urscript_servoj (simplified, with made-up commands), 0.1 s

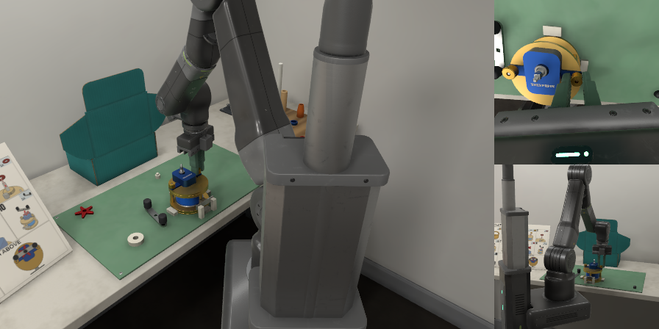R joints -41 35 103 0 42 162, 414 223 90, 0 0 -100, 86 -51 0, 16. Torso joints 419. Base. Camera -548 95 703, 85 -1 -53, 0 -100 2
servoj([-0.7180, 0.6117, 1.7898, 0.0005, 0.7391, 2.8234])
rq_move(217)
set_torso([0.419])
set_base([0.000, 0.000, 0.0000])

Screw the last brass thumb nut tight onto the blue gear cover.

servoj([-0.7201, 0.6118, 1.7884, 0.0000, 0.7416, 2.9377])
rq_move(183)
